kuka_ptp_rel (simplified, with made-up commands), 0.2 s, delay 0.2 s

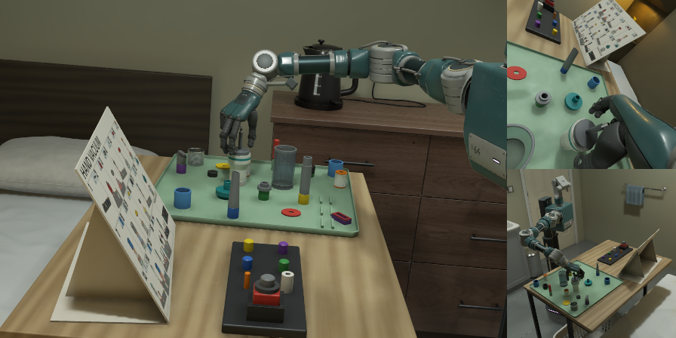R joints 68 87 -74 74 123 -64 -63, 471 -526 108, 0 0 -100, 77 64 0, 76, tips 15 2 124, 23 92 126, 6 93 125, -10 40 66, -21 39 60. Torso joints 647. Base. Camera 880 1192 615, -24 -92 -31, -97 23 7

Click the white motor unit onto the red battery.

PTP_REL {A1 -0.68, A2 -0.23, A3 -0.31, A4 -0.35, A5 0.58, A6 0.72, A7 -0.77}
GRIP(62.2)
SET_thumb({thumb_x 0.0, thumb_y 2.4, thumb_z 0.0})
SET_index({index_x 0.0, index_y -2.6, index_z 0.0})
SET_middle({middle_x 0.0, middle_y -3.1, middle_z 0.0})
